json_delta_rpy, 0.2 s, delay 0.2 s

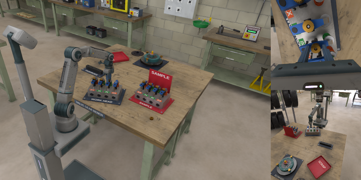R 569 10 1132, -1 0 -100, 98 20 -1, 39. Base. Camera -642 -957 2050, 73 41 -55, 53 -85 6

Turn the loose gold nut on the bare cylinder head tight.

{"arm": {"position": {"x": 0.0, "y": -0.3, "z": 0.0}, "rotation": {"roll": 0.0, "pitch": 0.1, "yaw": -11.2}, "grip": 0.24}}
